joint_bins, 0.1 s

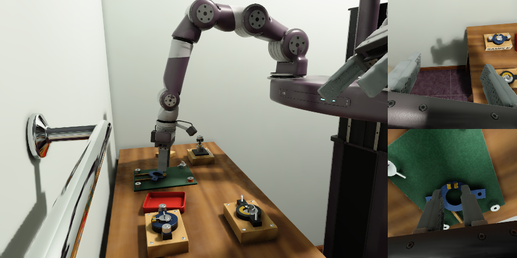R joints 10 61 11 91 -2 10 22, 493 -268 49, 11 -3 -99, 50 86 3, 29. L joints 44 -8 30 132 102 40 17, 390 309 350, 76 -13 -63, -35 -91 -23, 94. Torso joints 804. Base. Camera 764 601 401, -39 -89 -25, -91 41 -2

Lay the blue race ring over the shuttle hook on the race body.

128 114 155 116 106 120 150 79 128 130 122 131 127 128 129 255 126 128 128 128
